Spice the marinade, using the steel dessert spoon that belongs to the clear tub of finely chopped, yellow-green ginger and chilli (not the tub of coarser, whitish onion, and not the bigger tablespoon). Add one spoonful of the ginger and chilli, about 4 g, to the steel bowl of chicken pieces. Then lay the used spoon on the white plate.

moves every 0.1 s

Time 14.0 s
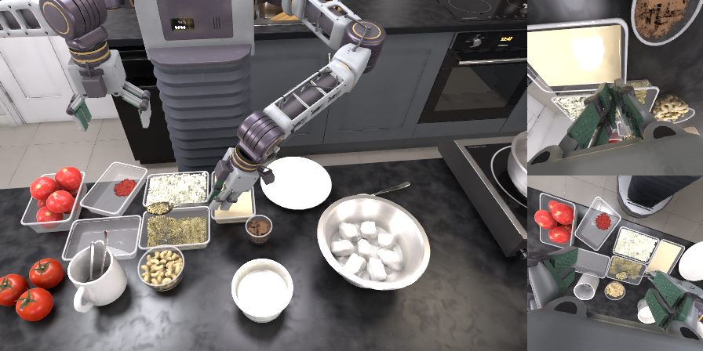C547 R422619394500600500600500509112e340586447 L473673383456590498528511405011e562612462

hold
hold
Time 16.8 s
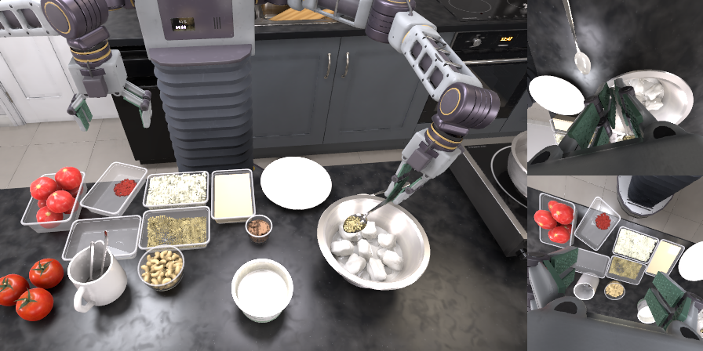C547 R423619394500600500600500509112e340586447 L577654374475597496560512421011e581600478

L513501499502499495500
hold
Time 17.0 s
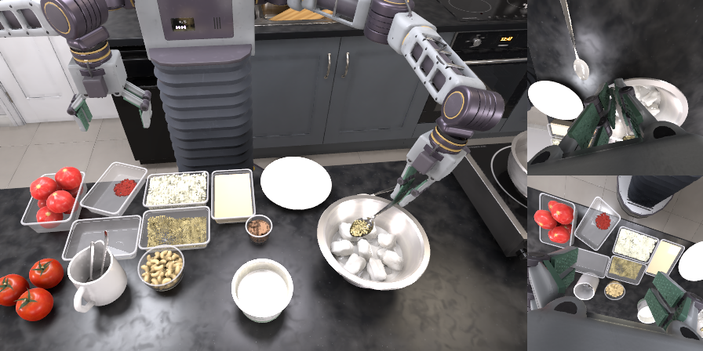C547 R423619394500600500600500509112e340586447 L580655373478598497561511421011e580599476

L500498501
L499498502500500500500
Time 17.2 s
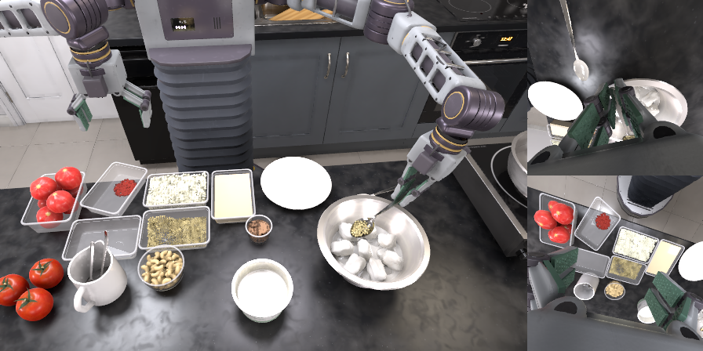C547 R423619394500600500600500509112e340586447 L580655373478598497561511421011e580599476

hold
hold
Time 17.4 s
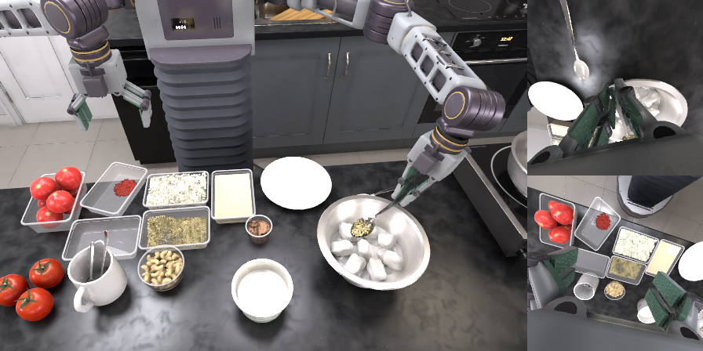C547 R423619394500600500600500509112e340586447 L580655373478598497561511421011e580599476

L497501501499500496500
L496504501498501492500
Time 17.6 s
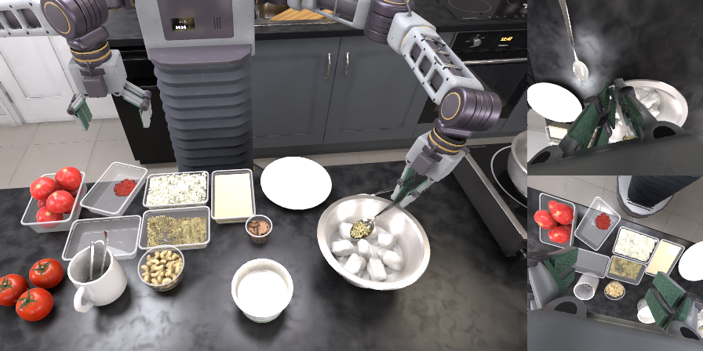C547 R423619394500600500600500509112e340586447 L579656373482598496561508421011e580599476

L495507501498501488500
L494508501498502486500
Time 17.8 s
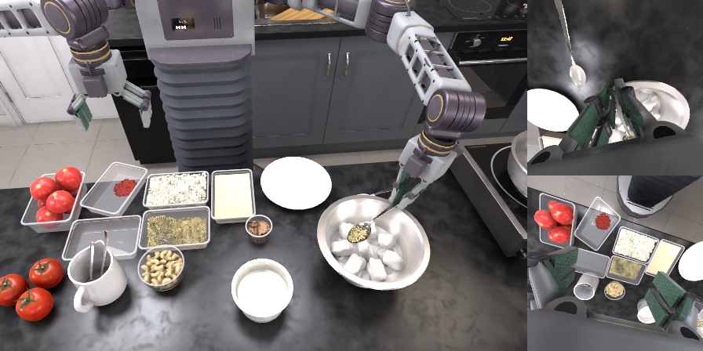C547 R423619394500600500600500509112e340586447 L578658373491600495561501421011e581599477

L494504500496503485500e501495500
L495498500494504484500
